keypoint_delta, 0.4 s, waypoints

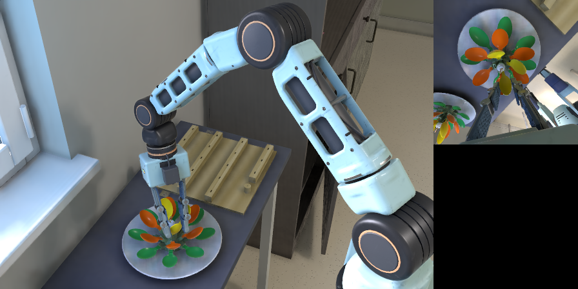R -99 867 792, 11 96 -27, 92 0 40, 30. Base. Camera 968, 0 62 78, 100 0 0

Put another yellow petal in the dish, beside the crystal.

R500505502504501502495501498
